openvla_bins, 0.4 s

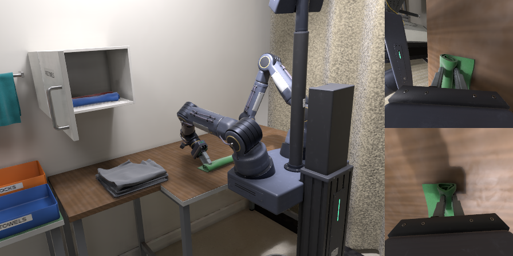R 279 155 1683, -7 90 43, 60 38 -70, 18. L 84 192 1580, 49 76 -42, -33 61 72, 26. Base. Camera 665, -6 -96 -28

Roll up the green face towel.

128 128 128 128 128 128 34 128 126 127 128 128 128 61 128 128 128
